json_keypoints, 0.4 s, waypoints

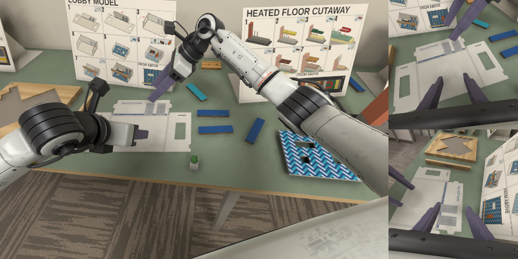R 638 -16 73, 15 67 -73, 96 -27 -5, 70. L 493 67 49, 54 -26 -80, -43 -90 0, 56. Base. Camera 144 -20 452, 61 -17 -78, -26 -96 0
{"right": {"points": [620.4, -95.8, 160.5, 594.7, -3.9, 75.0, 681.2, -27.9, 70.4]}, "left": {"points": [427.6, 97.6, 144.4, 476.6, 32.3, 48.6, 509.0, 100.9, 48.4]}, "base": [0.0, 0.0, 0.000]}

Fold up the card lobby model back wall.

{"right": {"points": [624.3, -92.5, 146.6, 597.5, -1.6, 60.3, 684.1, -25.2, 55.3]}, "left": {"points": [427.5, 97.4, 144.9, 476.4, 31.8, 49.1, 508.9, 100.4, 48.9]}, "base": [-0.2, 0.0, 0.000]}
